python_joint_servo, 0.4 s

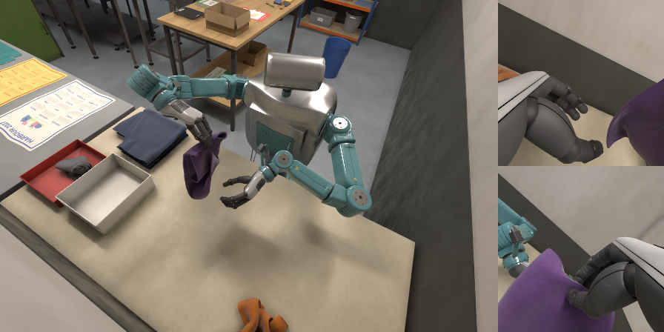R joints 121 24 -60 58 129 -82 -39, 577 -58 1180, 1 44 -90, 2 90 44, 4, tips 16 42 122, 20 61 126, 4 60 124. L joints 92 39 -73 128 18 -73 145, 592 31 1006, 48 -79 -37, -86 -51 -3, 43, tips 15 -18 124, 21 -76 125, 4 -76 125. Torso joints 156. Base. Camera 923 282 1684, -55 -29 -79, -54 84 7
right.servo_j([2.117, 0.422, -1.045, 1.013, 2.251, -1.434, -0.689])
right.gripper.move(0.004)
right.move_thumb(0.016, 0.042, 0.122)
right.move_index(0.020, 0.061, 0.126)
right.move_middle(0.004, 0.060, 0.124)
left.servo_j([1.610, 0.675, -1.271, 2.240, 0.321, -1.277, 2.535])
left.gripper.move(0.043)
left.move_thumb(0.015, -0.018, 0.124)
left.move_index(0.021, -0.076, 0.125)
left.move_middle(0.004, -0.076, 0.125)
torso.move(0.156)
base.move(0.000, 0.000, 0.000)

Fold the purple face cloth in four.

right.servo_j([2.135, 0.428, -1.077, 1.014, 2.270, -1.415, -0.686])
right.gripper.move(0.000)
right.move_thumb(0.017, 0.053, 0.117)
right.move_index(0.020, 0.048, 0.121)
right.move_middle(0.004, 0.056, 0.122)
left.servo_j([1.599, 0.637, -1.287, 2.232, 0.273, -1.325, 2.610])
left.move_index(0.021, -0.075, 0.125)
